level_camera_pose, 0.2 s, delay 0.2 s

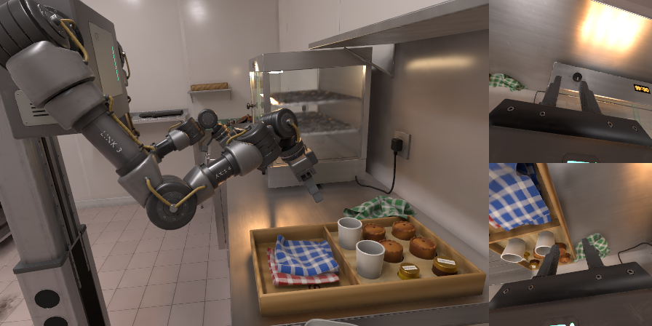R 163 322 721, 44 90 3, -6 0 100, 44. L -26 333 1105, 59 81 4, -7 0 100, 35. Base. Camera 456, -2 30 95, 100 7 0
R541581430544590503494500600044 L494583526559581504493500600035 B500500500

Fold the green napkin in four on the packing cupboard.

B519500504
